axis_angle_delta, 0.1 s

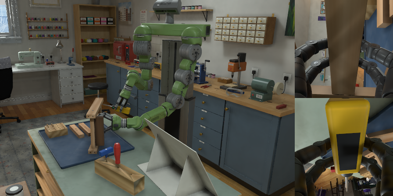R 326 -213 140, 29 -26 -92, 87 48 13, 34, tips 18 -22 143, 18 29 146, -18 29 146, -18 -21 143. L 587 -165 126, 60 -80 2, 2 -1 -100, 42, tips 18 30 143, 18 -29 144, -18 -28 145, -18 30 145. Base. Camera 1688 1002 747, -78 -56 -28, -58 81 2

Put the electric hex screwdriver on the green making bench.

right position: 0.2 -0.2 -5.2; rotation: 0.41 -0.02 -0.91 19.2; gripper: 2.0; thumb: 0.0 4.3 -2.8; index: 0.0 -6.2 -4.7; middle: 0.0 -6.3 -4.9; ring: 0.0 5.5 -4.5
left position: -0.2 0.1 -0.2; rotation: -0.27 -0.87 0.41 0.2; gripper: 2.8; thumb: 0.0 -4.7 -2.6; index: 0.3 6.0 -4.4; middle: 0.3 6.0 -4.6; ring: 0.3 -6.2 -4.3
base: 0.0 0.0 0.0
